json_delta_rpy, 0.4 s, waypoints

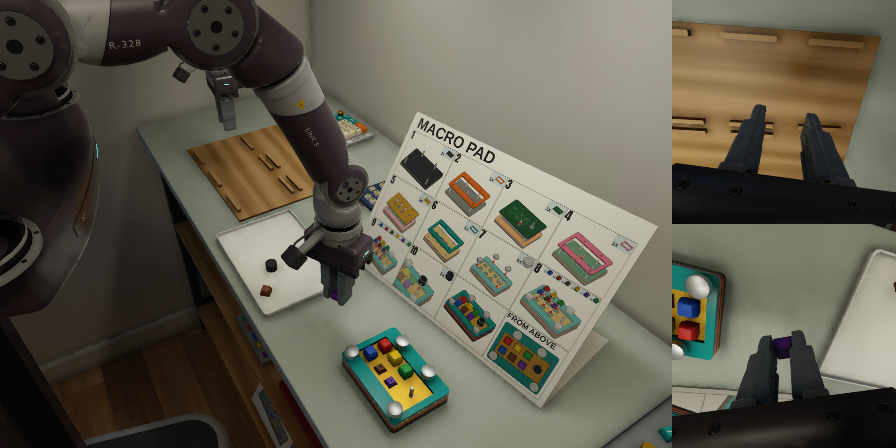R 475 -112 74, -1 1 -100, -64 76 1, 17. L 365 441 120, -1 -1 -100, -15 99 -1, 36. Base. Camera 321 -674 683, 20 75 -63, 96 -27 -1

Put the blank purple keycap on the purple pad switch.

{"right": {"position": {"x": 26.6, "y": -107.2, "z": -1.1}, "rotation": {"roll": -0.3, "pitch": -0.1, "yaw": -17.3}, "grip": 0.14}, "left": {"position": {"x": 0.0, "y": 0.3, "z": -0.1}, "rotation": {"roll": -0.1, "pitch": -0.2, "yaw": 0.0}}, "base": {"forward": -0.2, "left": 0.4, "turn_left": 0.0}}
